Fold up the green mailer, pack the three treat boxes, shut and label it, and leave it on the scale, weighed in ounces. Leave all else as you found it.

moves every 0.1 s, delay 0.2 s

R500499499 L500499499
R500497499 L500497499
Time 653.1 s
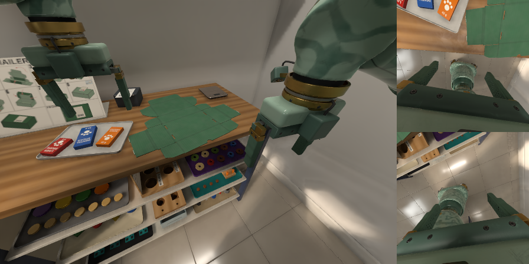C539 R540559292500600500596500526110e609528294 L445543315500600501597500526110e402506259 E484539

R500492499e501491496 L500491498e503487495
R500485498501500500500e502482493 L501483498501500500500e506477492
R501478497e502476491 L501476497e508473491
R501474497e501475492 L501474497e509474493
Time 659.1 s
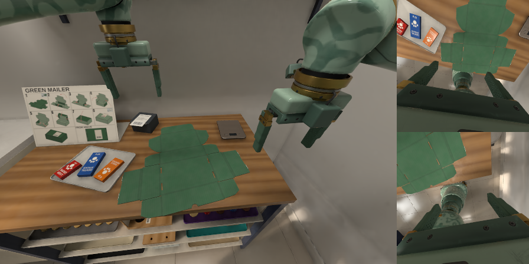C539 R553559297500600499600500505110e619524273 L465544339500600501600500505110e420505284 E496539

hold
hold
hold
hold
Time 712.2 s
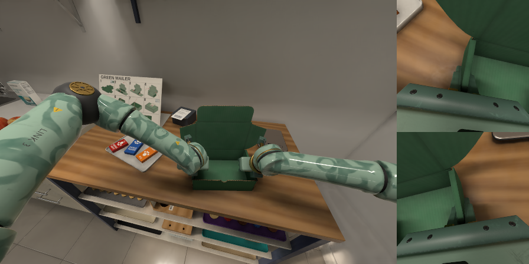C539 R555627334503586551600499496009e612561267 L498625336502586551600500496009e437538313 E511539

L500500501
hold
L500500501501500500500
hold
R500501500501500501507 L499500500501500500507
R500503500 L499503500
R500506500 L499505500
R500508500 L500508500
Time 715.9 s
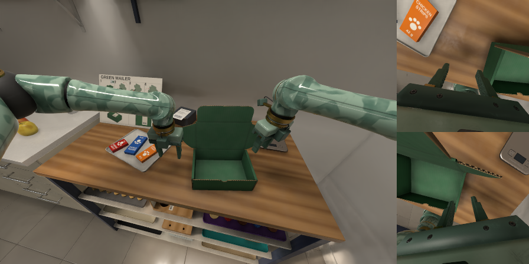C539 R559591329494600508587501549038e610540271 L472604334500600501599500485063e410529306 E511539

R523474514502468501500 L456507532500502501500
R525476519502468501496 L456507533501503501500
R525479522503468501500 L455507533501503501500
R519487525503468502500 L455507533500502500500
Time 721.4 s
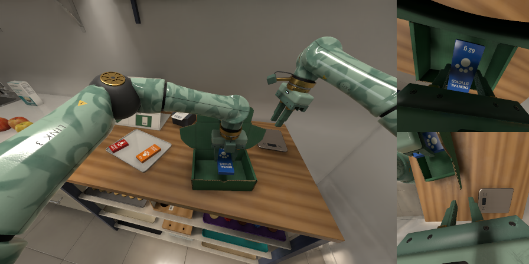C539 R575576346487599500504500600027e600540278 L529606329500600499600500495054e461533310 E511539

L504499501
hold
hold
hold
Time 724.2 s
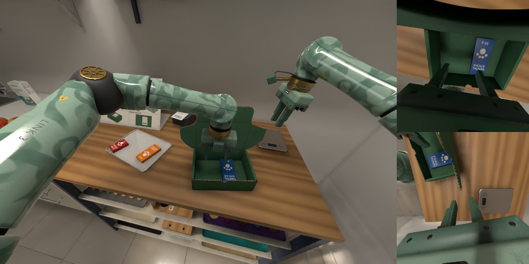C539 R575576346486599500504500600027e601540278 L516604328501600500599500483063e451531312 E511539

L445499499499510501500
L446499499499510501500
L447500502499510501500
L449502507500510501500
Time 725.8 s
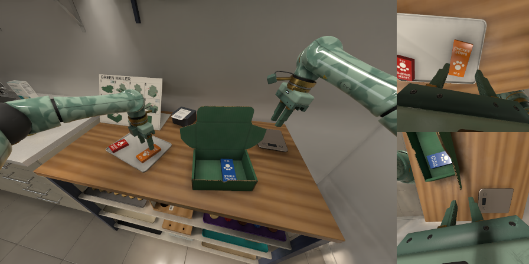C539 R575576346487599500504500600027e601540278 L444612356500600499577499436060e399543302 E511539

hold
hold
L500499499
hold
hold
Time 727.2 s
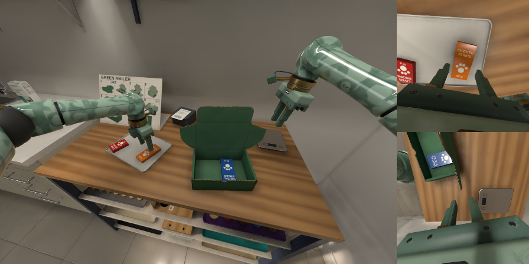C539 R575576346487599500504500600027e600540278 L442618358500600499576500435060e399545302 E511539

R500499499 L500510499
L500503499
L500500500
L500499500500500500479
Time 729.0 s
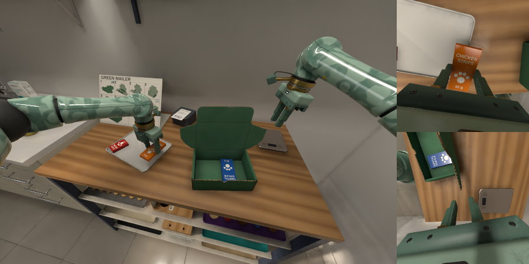C539 R575576346487599500504500600027e600540278 L454612347500600501587501451050e400541302 E511539

L540487469500484499500
L541489474499485499500
L543493481499487500500
L546497489500491500500
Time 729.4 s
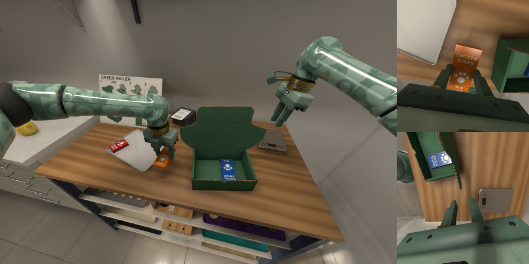C539 R575576346487599500504500600027e600540278 L471606333500600501597500474050e407533305 E511539

L548499497500494500500
L550500502500496499500
L550501504501496499500
L545502504501496499500
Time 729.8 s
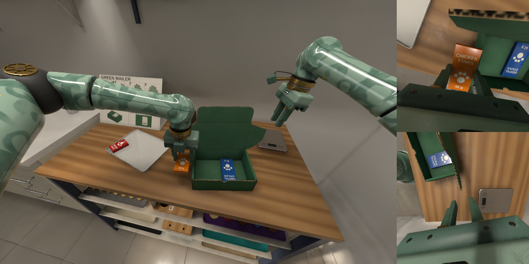C539 R575576346487599500504500600027e600540278 L491604328499600499599501489050e424529310 E511539

L538502503
L527501503501499499500
L515500502500499499500
L508500501500499499500
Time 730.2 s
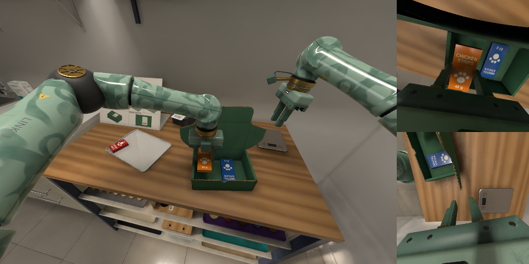C539 R575576346487599500504500600027e600540278 L510605329500600499600500494050e443530312 E511539

L504500500
hold
hold
hold
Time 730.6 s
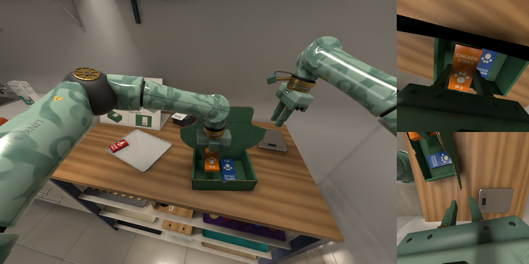C539 R575576346487599500504500600027e600540278 L515606330500600500600500495050e447531312 E511539

L500520500
L500539501
L500543501
L500537502
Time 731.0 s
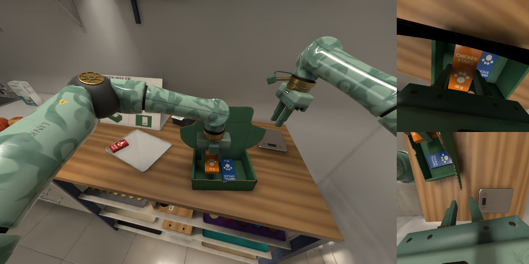C539 R575576346487599500504500600027e600540278 L515612330500600499600500495050e448533313 E511539

L499526502
L499517502501499500510
L500508501501499500509
L500502500500500500500
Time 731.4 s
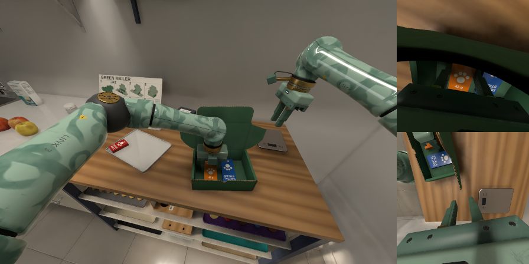C539 R575576346487599500504500600027e600540278 L515626331500600500600500495050e450544313 E511539

hold
hold
hold
L500477498
L500455496
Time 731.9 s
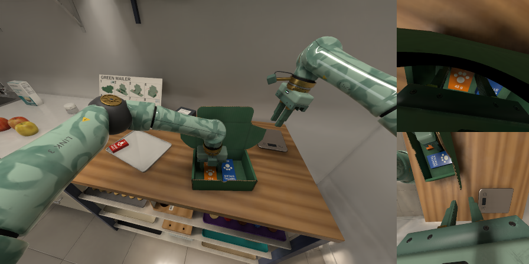C539 R575576346487599500504500600027e600540278 L515627331500600500600500496059e450545313 E511539

L497448495
L492453495500501500500
L476469496500505500500
L459486496499509501500
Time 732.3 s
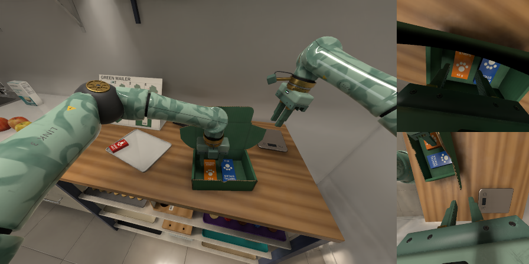C539 R575576346486599500504500600027e600540278 L515615331500600500600500496059e447536313 E511539

L450495496499510501500
L447498497499511500500
L446499498500511500500
L446500500500511501500
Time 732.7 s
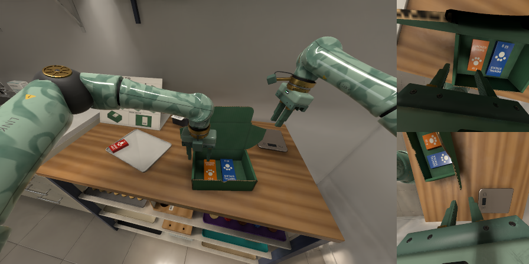C539 R575576346486599500504500600027e601540278 L500604329500600500599500485059e432530312 E511539

L448501505499510501500
L450502511499509501500
L450504517499508501500
L451504521500508500500
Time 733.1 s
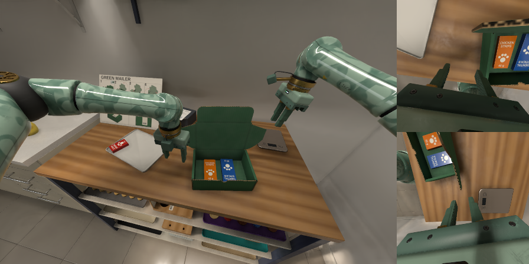C539 R575576346486599500504500600027e601540278 L477604330501600500595499470059e411533307 E511539

L452505523500508500500
L453505524500508501500
L453505524500507501500
L453505523500507501500
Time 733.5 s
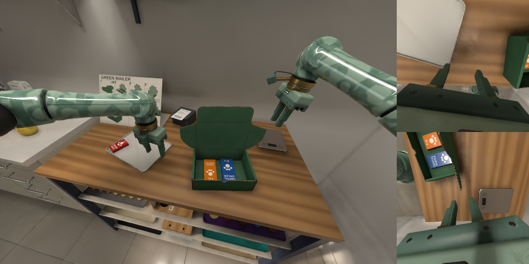C539 R575576346487599500504500600027e601540278 L457606339501600500591499458059e397537300 E511539

L453505523501507500500e489506492
L453505523501508500500e491505493
L453504524500508500500
L453504524500507501500
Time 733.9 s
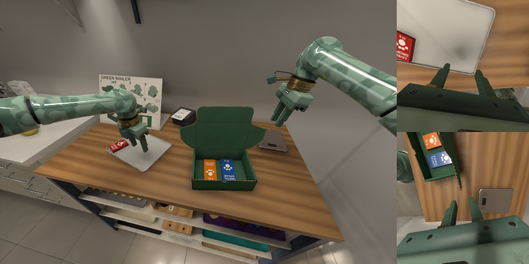C539 R575576346486599500504500600027e601540278 L436608350501600499586499448059e391541296 E511539

L454505523501507501500
L455504523501508500500
L459504521501507500500
L466503518501505501500
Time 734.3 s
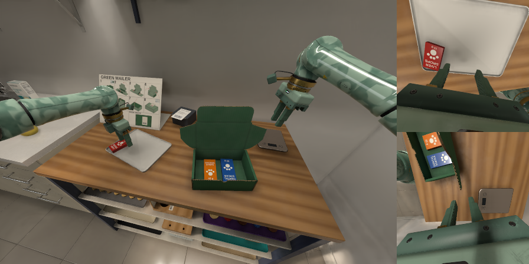C539 R575576346487599500504500600027e601540278 L416610361500600499579499439059e389544295 E511539

L477502512501503501500
L487501507501502501500
L494500504
L497499502500501500500
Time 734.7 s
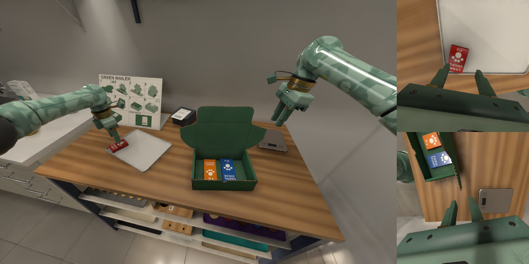C539 R575576346487599500504500600027e601540278 L401612368501600499574499432059e393547297 E511539

L498499501
hold
hold
hold
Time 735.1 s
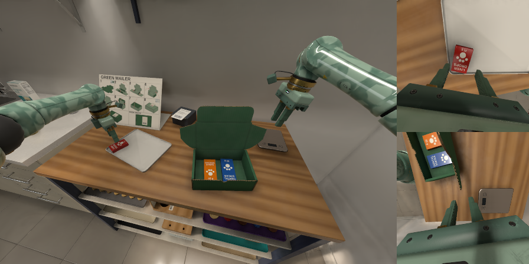C539 R575576346487599500504500600027e601540278 L399612370501600499572499431059e394548299 E511539

L500519502
L500538503500501500500
L500537502
L500523501e507508503
L500510499
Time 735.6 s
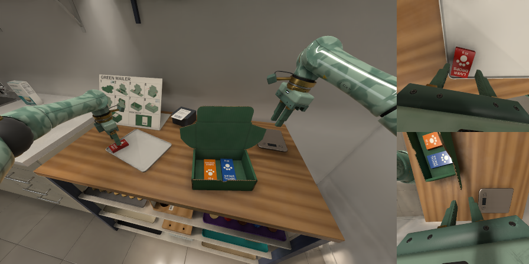C539 R575576346487599500504500600027e600540278 L399620371501600499572499431059e397552300 E511539

L500502499
hold
L500502499500500500478
hold
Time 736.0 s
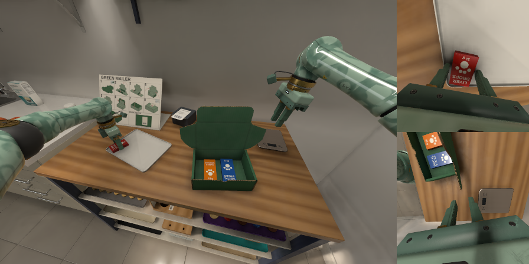C539 R575576346487599500504500600027e600540278 L399626371500600500572500430060e398554301 E511539

hold
hold
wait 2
L501485499
L504470497500499500500
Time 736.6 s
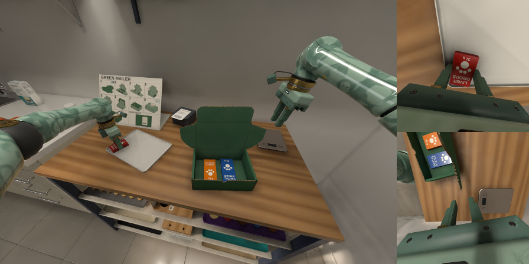C539 R575576346487599500504500600027e600540278 L399626371500600500572500430049e398554301 E511539

L515468491500497500500
L528477484500494500500
L538485479500491500500
L545490476499490499500
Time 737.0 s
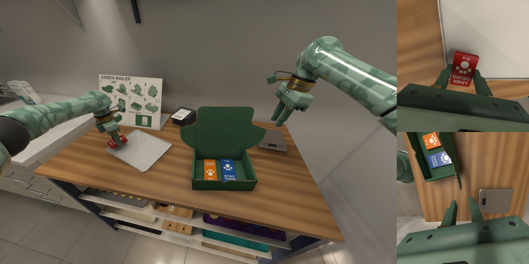C539 R575576346487599500504500600027e601540278 L402617370500600500573500432049e394549299 E511539

L547492475499490499500
L547493474499490500500e500490500
L547492474499490500500e503488502
L548492474499490499500e506488504
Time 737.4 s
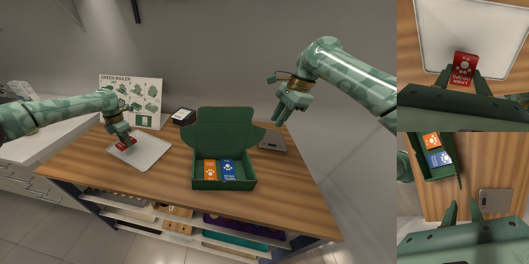C539 R575576346487599500504500600027e600540278 L419612360500600501582501443049e389545295 E511539

L548493474499489499500
L547493474500489500500
L547493474500490500500
L548492474499490499500
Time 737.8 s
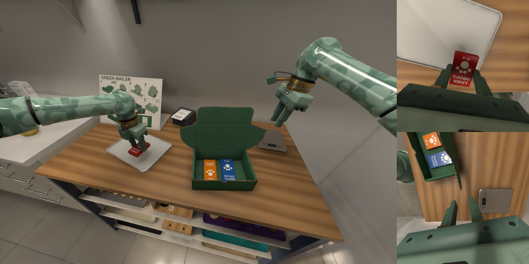C539 R575577346487599500504500600027e600540278 L440610349500600500590500456049e392540297 E511539

L547492474499490499500
L547492475500490500500
L548493477500490500500
L548494479500490499500
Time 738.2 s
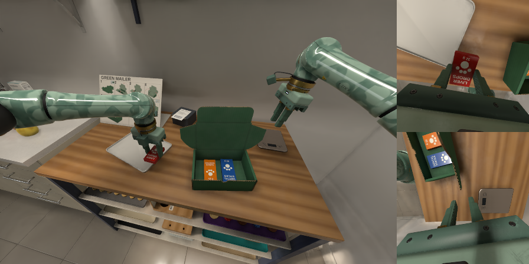C539 R575577346487599500504500600027e600540278 L460607337500600500596500471049e399536301 E511539

L549495485500492499500
L550497491500495500500
L552499497500496500500
L553501501500497499500
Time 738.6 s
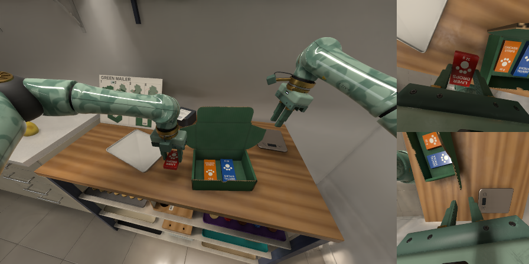C539 R575577346487599500504500600027e600540278 L480604328500600500599500484049e414531308 E511539

L553502502500497499500
L553501503501497499500
L553501503501497499500
L553501503501498499500
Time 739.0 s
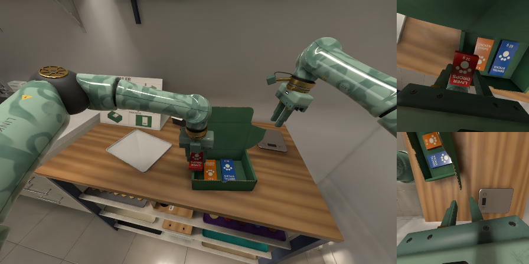C539 R575577346487599500504500600027e600540278 L503605328499600499599501490049e436531312 E511539

L547501503501498499500
L539501503501498499500
L527500502
L516500501
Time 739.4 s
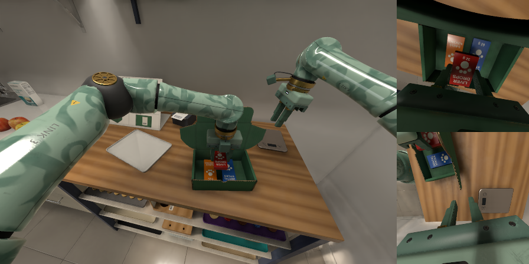C539 R575577346487599500504500600027e600540278 L525606329499600499600501494049e457534311 E511539

L508500501
L504500501
L501499501500499500500
hold
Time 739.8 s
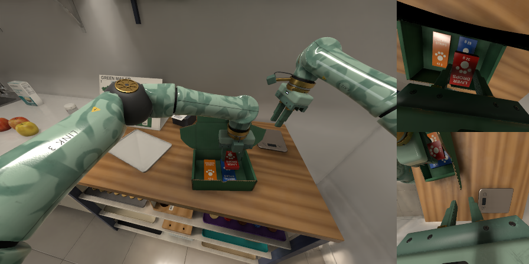C539 R575577346487599500504500600027e600540278 L534606329500600500600500495049e466536309 E511539

hold
hold
L500518500500501500500
L500535500
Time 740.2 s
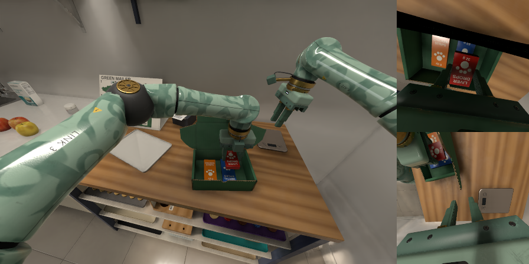C539 R575577346487599500504500600027e600540278 L534606329500600500600500496049e466536309 E511539

L500536500
L500527501
L500519502
L500513502501500500510e503505499
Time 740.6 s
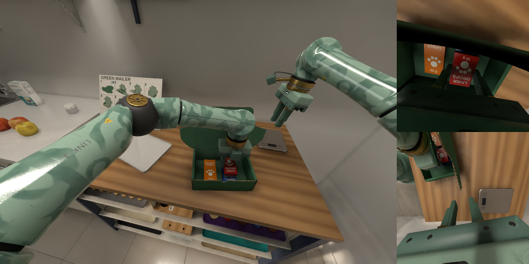C539 R575577346487599500504500600027e600540278 L534619330500600499600500495049e468543309 E511539

L500507501500500500509
hold
hold
hold
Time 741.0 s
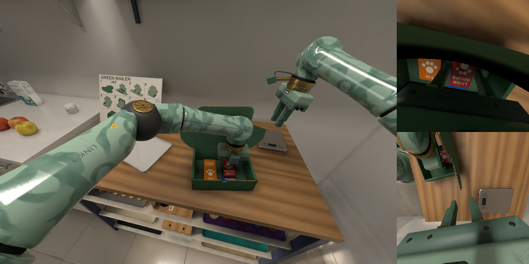C539 R575576346487599500504500600027e600540278 L534623330500600499600500495058e469546308 E511539

hold
hold
L500475497
L498452495501501499497
L489449496502505498500
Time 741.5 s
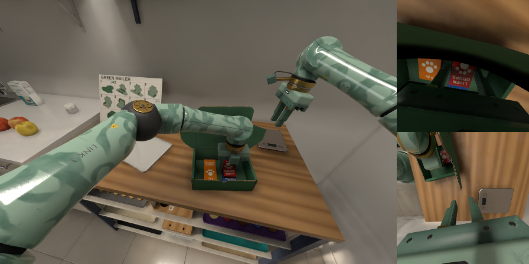C539 R575576346487599500504500600027e600540278 L534623330500600499600500495058e469546309 E511539

L478456497502510497496
L464466499504516496500
L454473501506521494495
L449476501506524493500
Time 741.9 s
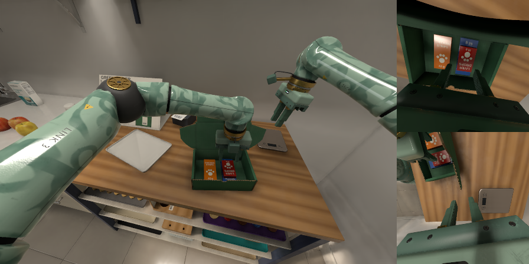C539 R575576346486599500504500600027e600540278 L530604329503600502599497487051e459534311 E511539

L449476501506524493495
L449476502506524493500
L451477503506525493496
L455479507507526492500
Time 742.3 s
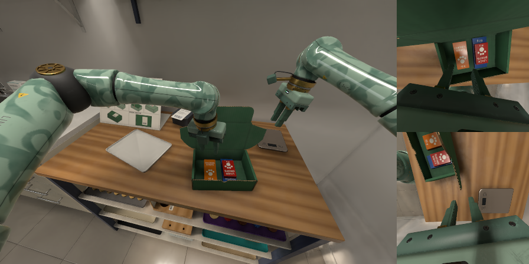C539 R575576346486599500504500600027e601540278 L510593330516598509589490455041e431530312 E511539

R497499499 L460482512508528492497
R485499498 L465485516508529491500
R474500497 L468486520508530491496
R479500498500500500500 L471487522509530491500
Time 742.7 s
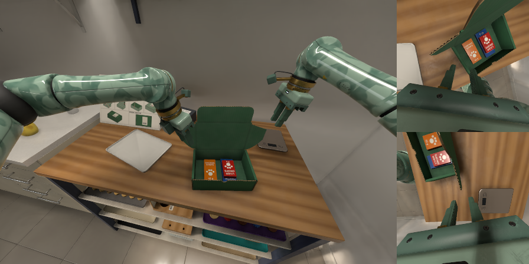C539 R574576346486599500504500600027e601540278 L491584333532594511563488424034e405535304 E511539

L476489522509529491500
L490495522508528491500
L503501522507525492500
L506503515505516495500
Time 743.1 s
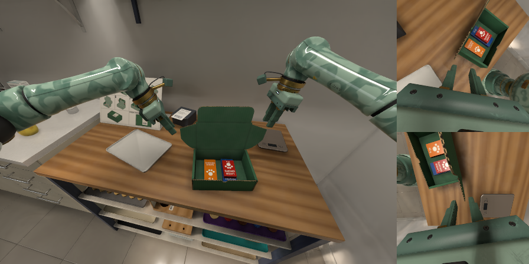C539 R567576346487599501504500600027e599540279 L478578343548587504522493403030e394543299 E511539

L503502507503508498497
L501500502502503499497
hold
hold
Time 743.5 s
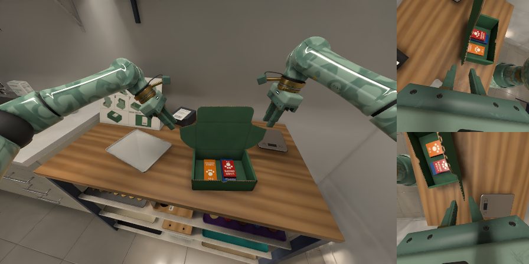C539 R567576346486599500504500600027e598540279 L479579349555583497496499400027e398547301 E511539

L500500500500500500500
hold
L500499499
hold
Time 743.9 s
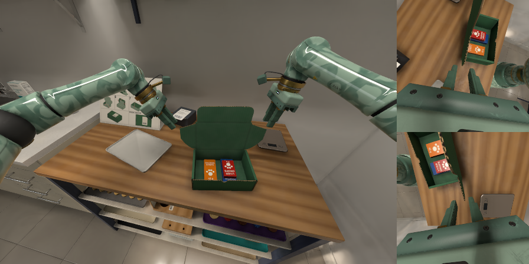C539 R567576346486599500504500600027e598540279 L479579350556583497495500400027e398547301 E511539

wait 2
R499499500 L499499501
R498499502 L498499503 B498498500
R496499505 L497500505 B495495500
R495499507 L496499506 B493494500
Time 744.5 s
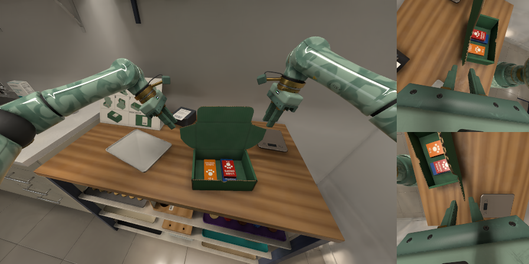C539 R567576346486599500504500600027e598540279 L479579350556583497495499400027e398547302 E511539

R495499508 L494499508 B492492500
R493500511 L493499510 B491491500
R493500512 L493500511 B490491500
R493499511 L493500511e503496502 B490491499
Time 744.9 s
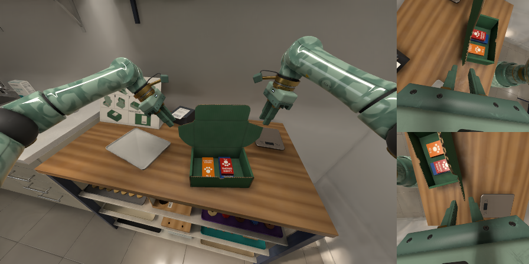C539 R565576350486599500504500600027e593539282 L477579354556583497495499400027e399547303 E511539

R493499509 L493499509 B491491499
R494500508 L495499508 B492493500
R496500506 L497500506 B494495500
R497499504 L497500503 B496497500
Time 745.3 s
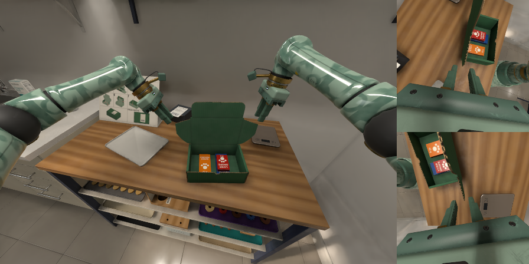C539 R561576354486599500504500600027e585538285 L474578359556583497495499400027e400546304 E511539

hold
hold
hold
hold
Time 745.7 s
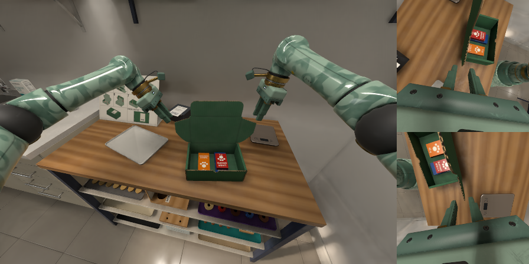C539 R561576356486599500504500600027e582538286 L473578360556583497495499400027e402546304 E511539

hold
R499511499500500500497 L507509498
R499523500500499501500 L514519498501499500495
R499528500 L516523499
R498524500 L514520499500500500500
